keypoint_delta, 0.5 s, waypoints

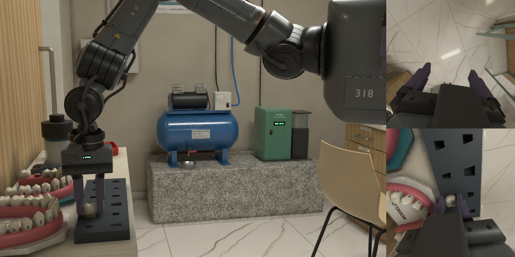R -207 293 772, 0 100 0, 98 0 19, 29. L 345 14 606, 0 100 0, -91 0 41, 94. Base. Camera 333, 0 17 99, 100 0 0

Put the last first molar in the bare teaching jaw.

R501486500510500502486500498 L500500500 B500500500
